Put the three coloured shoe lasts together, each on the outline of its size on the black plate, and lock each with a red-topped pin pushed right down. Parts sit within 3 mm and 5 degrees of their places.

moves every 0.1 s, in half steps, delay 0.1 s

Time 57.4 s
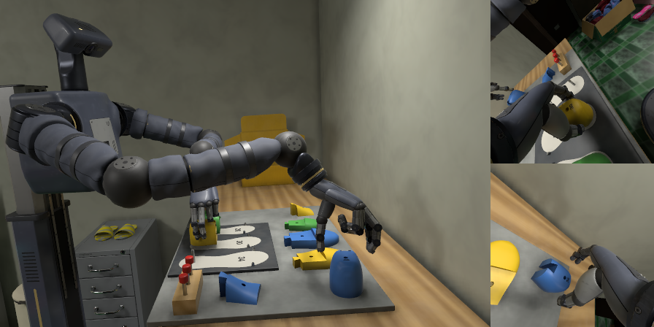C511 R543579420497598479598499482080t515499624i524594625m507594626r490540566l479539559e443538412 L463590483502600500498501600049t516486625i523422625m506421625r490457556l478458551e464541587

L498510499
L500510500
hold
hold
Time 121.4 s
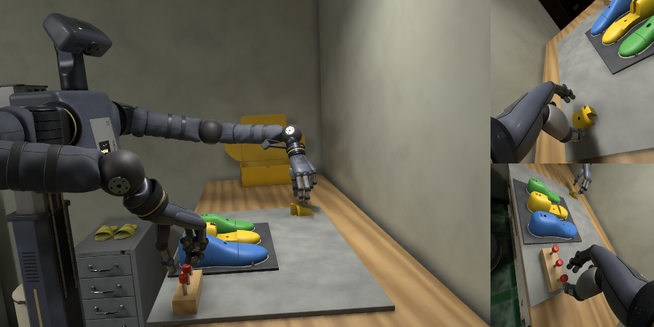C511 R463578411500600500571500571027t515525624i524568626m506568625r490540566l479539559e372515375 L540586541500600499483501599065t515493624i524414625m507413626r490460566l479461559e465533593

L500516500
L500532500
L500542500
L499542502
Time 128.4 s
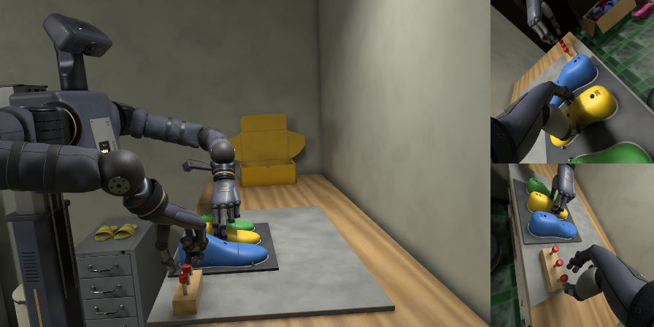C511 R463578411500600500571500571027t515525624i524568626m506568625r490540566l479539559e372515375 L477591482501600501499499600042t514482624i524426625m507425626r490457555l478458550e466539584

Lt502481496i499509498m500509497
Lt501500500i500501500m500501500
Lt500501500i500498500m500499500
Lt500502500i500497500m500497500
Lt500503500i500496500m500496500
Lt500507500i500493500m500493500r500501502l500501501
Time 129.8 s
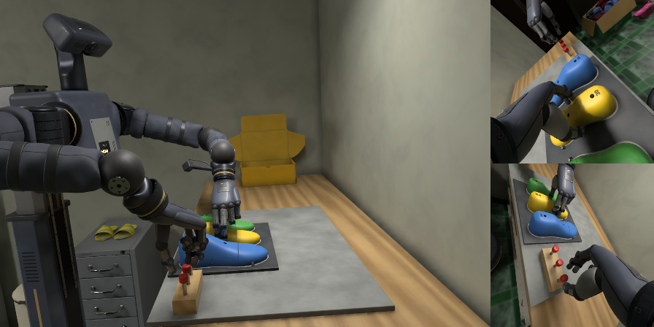C511 R463578411500600500571500571027t515525624i524568626m506568625r490540566l479539559e372515375 L477591482501600501499499600055t515488624i523418625m506418626r490460565l479461559e466539584

R500520500 L500464500
R500528500 L500444515500498500500
R500530500 L500434542500494500500e500462542
R498522501t500506500i500494500m500495500 L502442571500488500500e490464568
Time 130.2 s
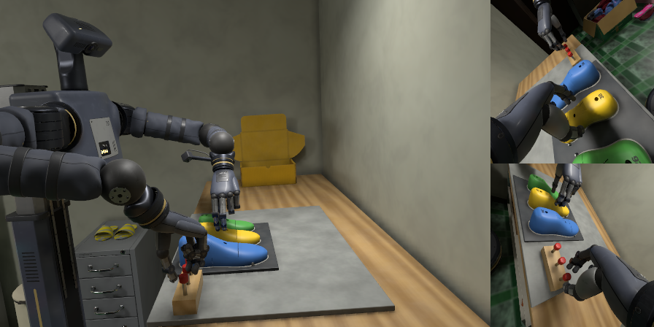C511 R463584411500600500571500571027t515525624i524568626m506568625r490540566l479539559e373515375 L477580486501600501497499600055t515488624i523418625m506418626r490460566l479461560e466533589

L501466594500482500500e475478591
R499500502t500506500i500494500 L499484606499480502500e461488601
Rt500505500i500494500m500495500 L501488609499480502500e453486601
Rt500504500i500494500m500495500 L501488609499482502500e446484597
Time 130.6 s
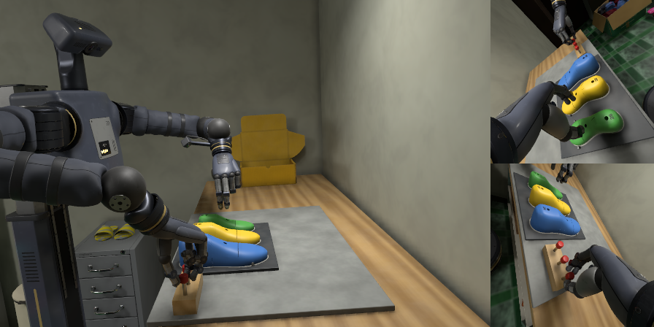C511 R462585411500600500571500571014t515532624i524561626m506563625r490540566l479539559e373515375 L478574508501600500483500598055t515488624i523418625m506418626r490460566l479461560e459529610

Rt500504500i500493500m500495500 L501486607500482500500
Rt500501500i500498500m501500500 L499486606500480500500
Rt501506498i499497498m500499499r500500499 L499488606499480502500
Rt501511497i499496498m500497498r500500497l500500498 L501488609501480502500
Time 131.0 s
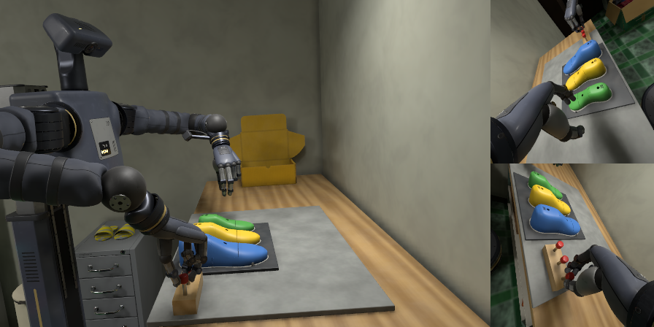C511 R462585411500600500571500571011t515533625i524558626m506561625r490540566l479539559e373515375 L478572531501600500468501595055t515488624i523418625m506418626r490460566l479461560e444526629

Rt501511496i499495498m500495498l501500497 L503488609502482501500
Rt501508497m500496498r500500497 L501488607500482500500
Rt501507498r500500497l501501497 L501486607499480502500
L500494590499482502500
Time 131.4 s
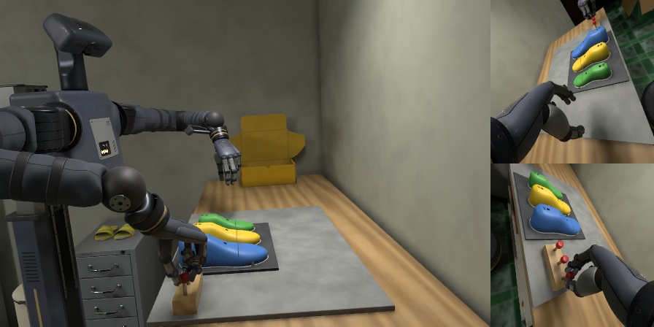C511 R462585411500600500571500571009t515534624i525558626m506560625r490540562l479539556e373515375 L479569555500600500455500589055t515488624i523418625m506418626r490460566l479461560e425521643

Rt501508498r500500497l500501498 L500510563500488500500
Rr500500497l500500498 L502516534502494501500
Rl500500498 L502510513
Rt501509497r500501497l500501498
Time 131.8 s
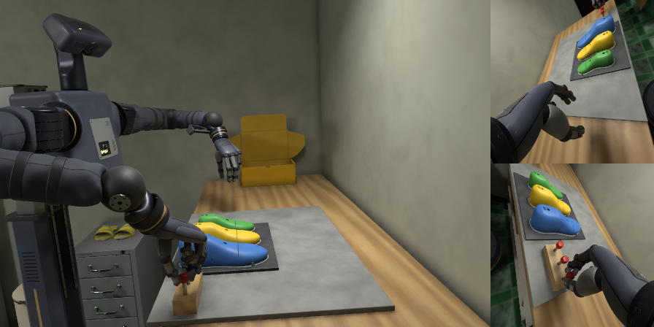C511 R462585411500600500571500571010t515534624i524557626m506560625r490540559l479540553e373515375 L479571564500600500450500586055t515488624i523418625m506418626r490460566l479461560e418520647

Rl500501498
hold
R500484500t501509497i498495498r500501499l500501499
R500460500
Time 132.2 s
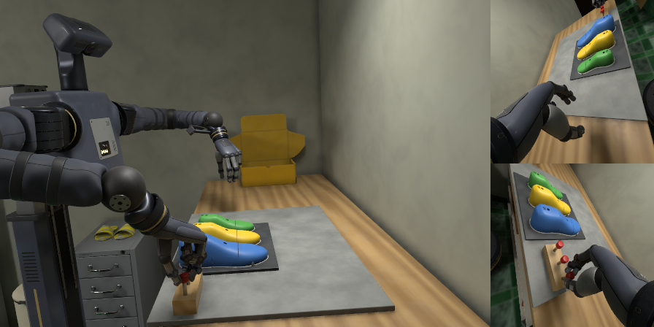C511 R462584411500600500571500571009t515534624i524557626m506560625r490541557l478541551e373515375 L479571564500600500450500587055t515488624i523418625m506418626r490460566l479461560e418520647

R503432505r499501499
R504408514r499501499
R514416538
R526446573
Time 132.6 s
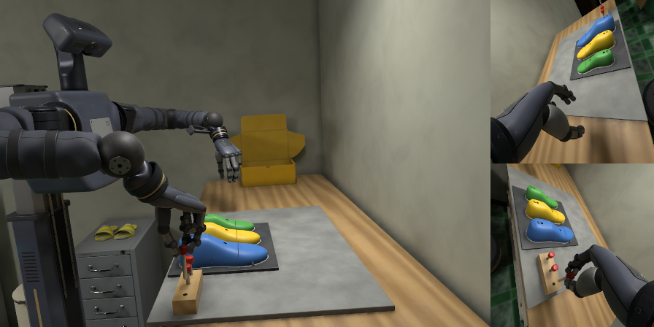C511 R464567415500600500571500571009t515534624i524558626m506560625r490542556l478542551e373514375 L479571564500600500450500587055t515488624i523418625m506418626r490460566l479461560e418520647

R538474597
R542490604e582488504 Le502500501
R539494606
R539492606t501510497i499494498m500495498r500501500
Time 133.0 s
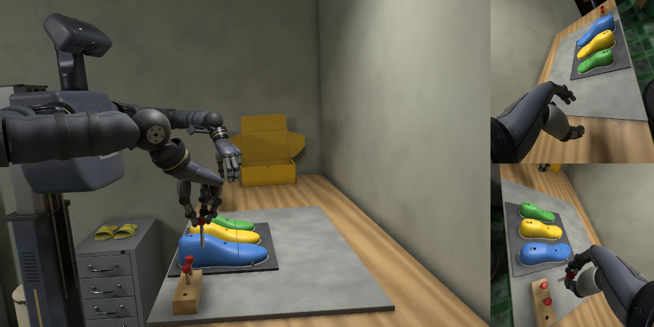C511 R473563436500600500571500571009t515534624i524558626m506560625r490542556l478542551e390512376 L479571564500600500450500587055t515488624i523418625m506418626r490460566l479461560e418520647

R536500603t501511497
R535506592
R526520566
R511538533
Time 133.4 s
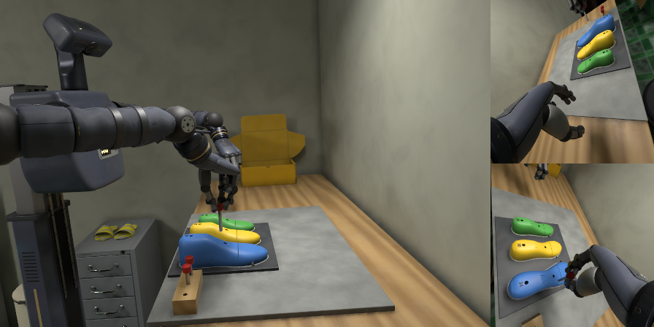C511 R480565455500600500571500571009t515534624i524558625m506560625r490543556l478542551e408511381 L479571564500600500450500587055t515488624i523418625m506418626r490460566l479461560e418520647

R500538508
R498520499
hold
hold
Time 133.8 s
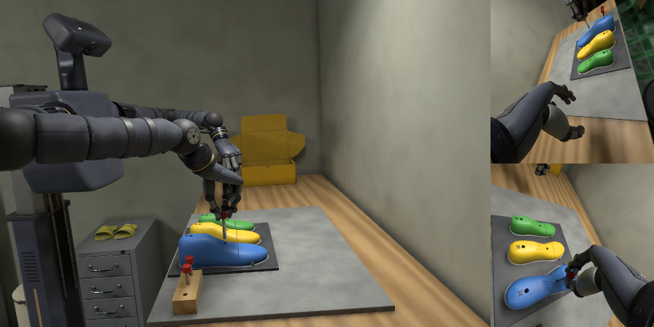C511 R480570456500600500571500571009t515534624i524558625m506560625r490543556l478542551e410513381 L479571564500600500450500587055t515488624i523418625m506418626r490460566l479461560e418520647

hold
R498502499
R498506499502500501500
R498510499e498498499
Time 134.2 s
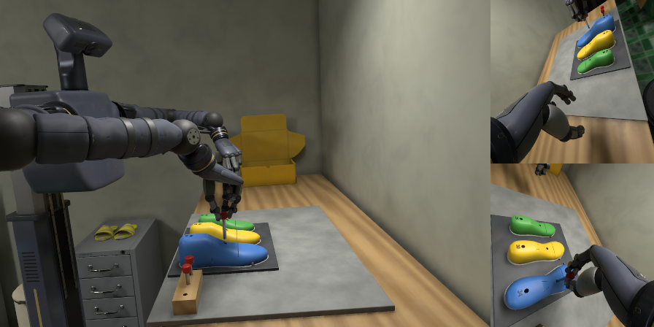C511 R480571457500600500571500571009t515534624i524558625m506560625r490543556l478542551e409513381 L479571564500600500450500587055t515488624i523418625m506418626r490460566l479461560e418520647

R500510500e500496500
R500510500
R500510500
R500510500
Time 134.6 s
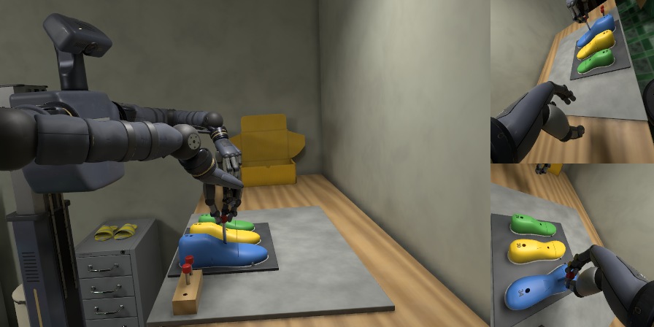C511 R480573456500600501571500571009t515534624i524558625m506560625r490543556l478542551e409513381 L479571564500600500450500587055t515488624i523418625m506418626r490460566l479461560e418520647

R500510500
R500510500
R500510500
R501510498
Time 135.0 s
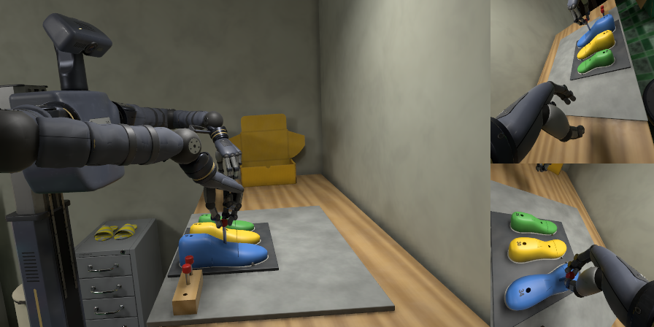C511 R480575456500600501571500571009t515534624i524558625m506560625r490543556l478542551e410514381 L479571564500600500450500587055t515488624i523418625m506418626r490460566l479461560e418520647

R501510498
R500510500
R500510500
R500510500
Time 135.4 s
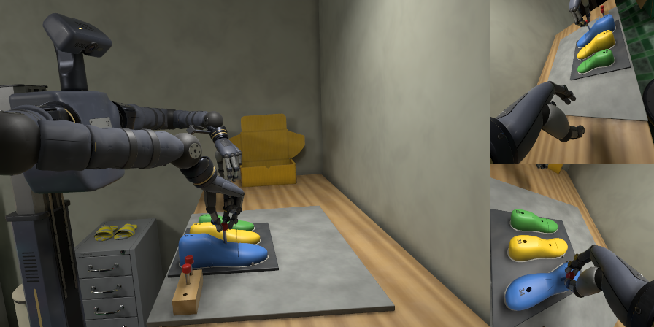C511 R480577456500600501571500571009t515534624i524558625m506560625r490543556l478542551e410515381 L479571564500600500450500587055t515488624i523418625m506418626r490460566l479461560e418520647

R500510500
R500510500
R500510500
R500510500
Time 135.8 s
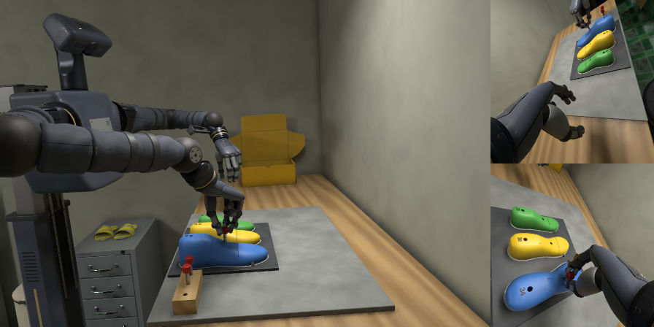C511 R480580456500600501571500571009t515534624i524558625m506560625r490543556l478542551e410515382 L479571564500600500450500587055t515488624i523418625m506418626r490460566l479461560e418520647

R500510500
R500512500
R498512499
R498510499
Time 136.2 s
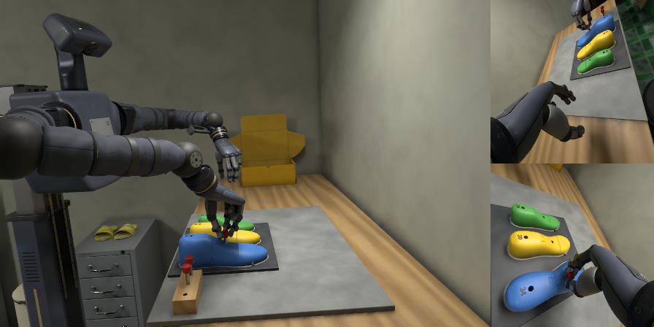C511 R480582456500600501571500571009t515534624i524558625m506560625r490543556l478542551e411516382 L479571564500600500450500587055t515488624i523418625m506418626r490460566l479461560e418520647

R500510500
R500508500
R500500500
hold
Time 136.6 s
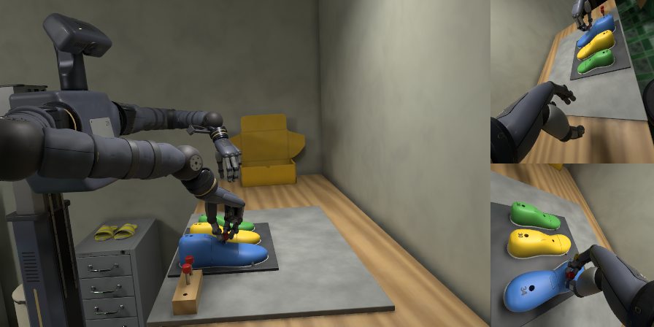C511 R480583456500600501571500571009t515534624i524558625m506560625r490543556l478542551e411517382 L479571564500600500450500587055t515488624i523418625m506418626r490460566l479461560e418520647

R500500500
hold
hold
hold
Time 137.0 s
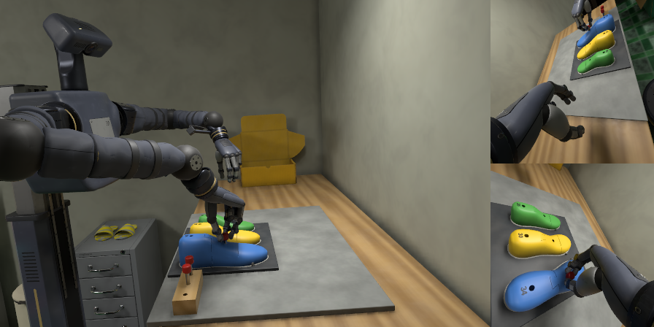C511 R480583456500600501571500571009t515534624i524558625m506560625r490543556l478542551e411517382 L479571564500600500450500587055t515488624i523418625m506418626r490460566l479461560e418520647

Rt502509497i499495498
Rt501504499i500498499m500498499
Rt500499500i500501500m500501500
Rt500498500i500502500m500502500
Rt500497500i499503500m500503500
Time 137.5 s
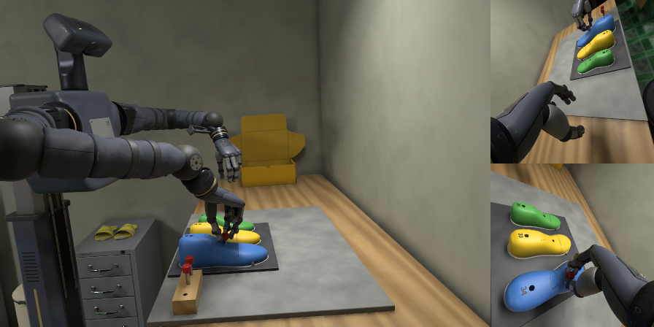C511 R480583456500600501571500571012t515533624i524559626m506561625r490543556l478542551e411517382 L479571564500600500450500587055t515488624i523418625m506418626r490460566l479461560e418520647

Rt500496500i500504500m500504500
Rt500493500i500508500m500506500r500498503l501498502
Rt500492500m500504500r500499503l500499503
Rt500492501r500498506l501498506
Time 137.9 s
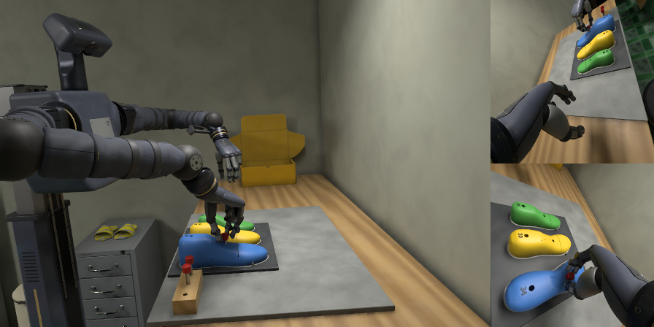C511 R480583456500600501571500571024t514528624i524566625m506567625r490542558l478541553e411517382 L479571564500600500450500587055t515488624i523418625m506418626r490460566l479461560e418520647

Rt501494501r500500504l500500504
Rr500499503l500500502
Ri499500500r500500502l500500502
Rt501499500r500500502
Rt501501500r500500502
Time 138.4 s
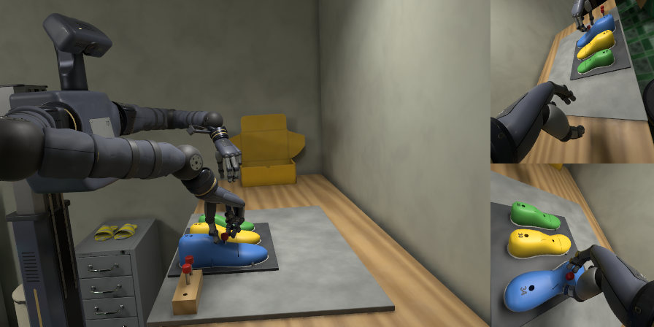C511 R480583456500600501571500571030t514522625i523568625m506567625r490541564l478540558e411517382 L479571564500600500450500587055t515488624i523418625m506418626r490460566l479461560e418520647

Rr500500502l501500501
Rt501502500m500501500
R500484500t501502500l501500501
R499464498t502503500r500499501l500499501
R484460476t500502500
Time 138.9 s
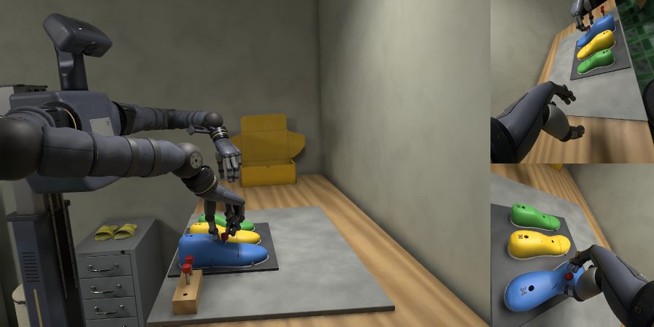C511 R480579456500600501571500571029t515524625i523568625m506568625r490541565l479540559e410516381 L479571564500600500450500587055t515488624i523418625m506418626r490460566l479461560e418520647

R467468450
R454480432
R448490424
R446498421
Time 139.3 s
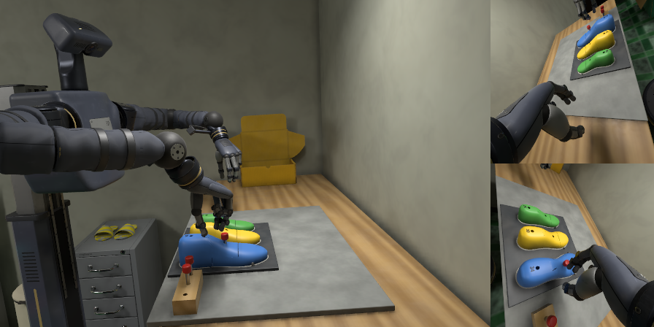C511 R471575443500600501571499571027t515525625i523568625m506568625r490540566l478539560e393515376 L479571564500600500450500587055t515488624i523418625m506418626r490460566l479461560e418520647

R450500424
R462510445
R479524471
R493524489
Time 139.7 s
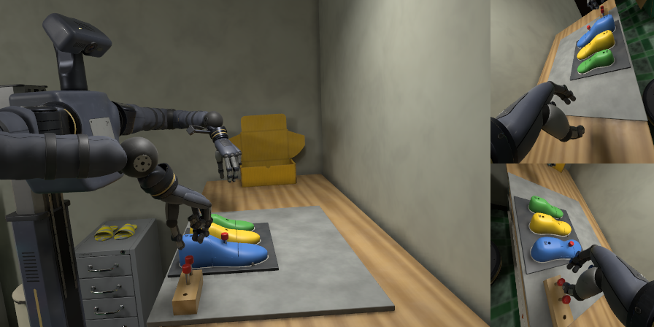C511 R463577431500600501571499571027t515525625i523568625m506568625r490540566l478539560e379515375 L479571564500600500450500587055t515488624i523418625m506418626r490460566l479461560e418520647

hold
R500502500
hold
R500500500
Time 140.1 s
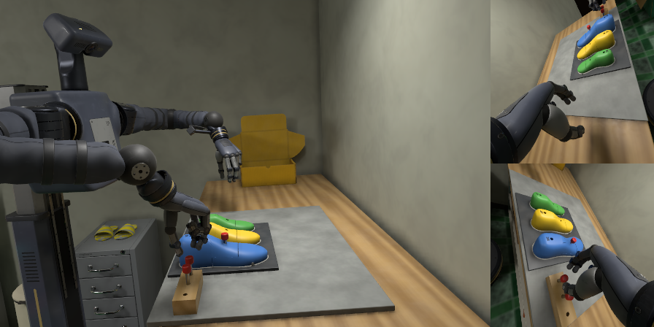C511 R462578431500600501571500571027t515525625i523568625m506568625r490540566l478539560e379515375 L479571564500600500450500587055t515488624i523418625m506418626r490460566l479461560e418520647

R500510500
R500524500498500499500
R500530500
R500528500
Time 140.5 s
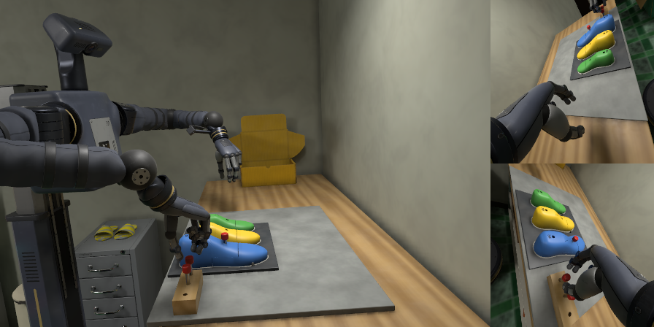C511 R462583431500600500571500571027t515525625i523568625m506568625r490540566l478539560e380516375 L479571564500600500450500587055t515488624i523418625m506418626r490460566l479461560e418520647

R500518500
hold
hold
Rt500503500i500497500m500498500
Rt500506500i500495500m500496501
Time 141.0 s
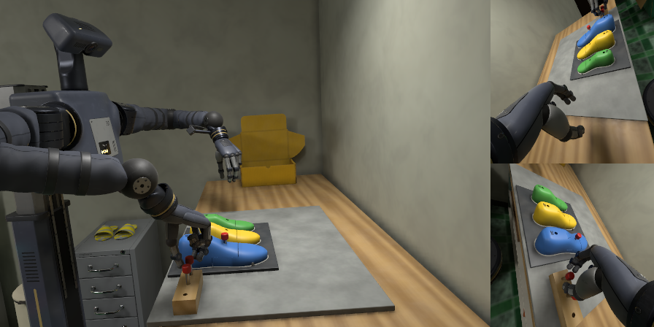C511 R462585431500600500571500571027t515526625i523567625m506568625r490540566l478539560e380516375 L479571564500600500450500587055t515488624i523418625m506418626r490460566l479461560e418520647

Ri500495500
Rt500505500i500495500m500495500
Rt500505500i500495500m500494500
Rt500505500i500495500m500494500
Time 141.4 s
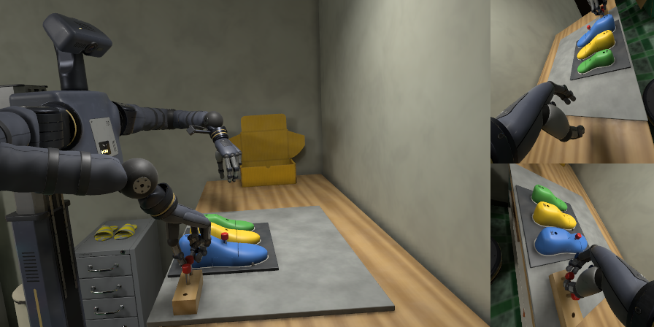C511 R463585431500600500571500571014t515532625i523561626m506562626r490540566l478539560e380516375 L479571564500600500450500587055t515488624i523418625m506418626r490460566l479461560e418520647

Rt500505500i500494500m500495500
Rt500503499i500498499m500498499
Rt500508497i500497498m500497498r500500499l501500499
Rt501512496i499496498m500496497r500500497l501500497
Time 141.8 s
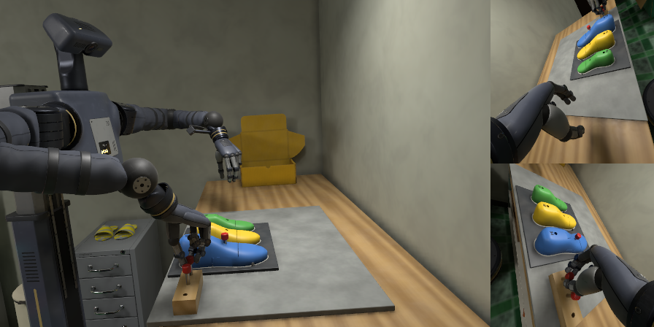C511 R463585431500600500571500571011t515533625i524559625m507560626r490540566l478539559e380516375 L479571564500600500450500587055t515488624i523418625m506418626r490460566l479461560e418520647

Rt501513495i499495498m499495497
Rt501512496i499494498m499494497r500500497
Rr500500497l501501497
Rm500494498
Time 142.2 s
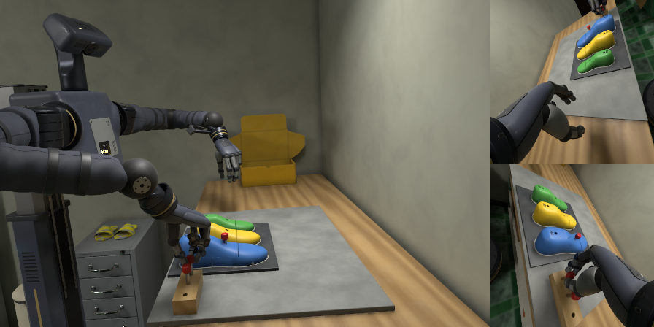C511 R463585431500600500571500571009t515535624i524559625m506560625r490540562l479539556e380516375 L479571564500600500450500587055t515488624i523418625m506418626r490460566l479461560e418520647

Rr500500497
Rr500501497l500500498
hold
R500498500r500501497l500500498
